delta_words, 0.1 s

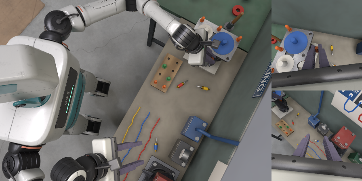R 5 727 -111, 60 80 6, 10 0 -99, 46. L 310 916 238, 60 79 -9, -14 0 -99, 12. Base. Camera 1135, 0 99 12, 100 0 0

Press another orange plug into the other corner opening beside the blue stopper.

R right 0 tipaway 0 L right 44 up 16 away 6 ccw 1 tipright 1 close 11 B500500500
